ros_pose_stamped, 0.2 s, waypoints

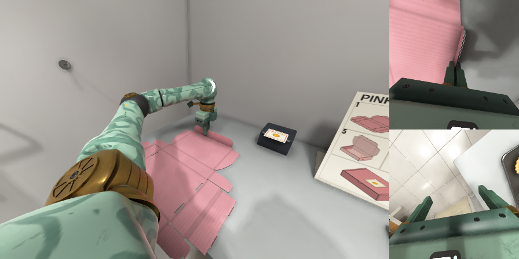R 572 -400 94, 0 0 -100, 0 100 0, 110. L 491 553 29, 1 0 -100, 91 42 1, 3. Base. Head 65 31. Camera 205 82 369, 37 78 -51, 90 -43 0
right_pose: {position: {x: 0.5720, y: -0.3997, z: 0.0938}, orientation: {x: 0.000, y: -1.000, z: 0.000, w: 0.001}}
right_gripper: {position: 0.1100}
left_pose: {position: {x: 0.4909, y: 0.5530, z: 0.0290}, orientation: {x: 0.538, y: 0.843, z: 0.000, w: 0.004}}
left_gripper: {position: 0.0026}
base: {forward: 0.0000, left: 0.0000, turn_left: 0.000}
head: {pan: 1.128, tilt: 0.535}

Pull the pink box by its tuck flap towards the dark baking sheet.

right_pose: {position: {x: 0.5719, y: -0.3999, z: 0.0937}, orientation: {x: 0.000, y: -1.000, z: 0.000, w: 0.000}}
left_pose: {position: {x: 0.5127, y: 0.5208, z: 0.0284}, orientation: {x: 0.542, y: 0.841, z: 0.000, w: 0.004}}
left_gripper: {position: 0.0037}
base: {forward: -0.0001, left: -0.0001, turn_left: 0.000}
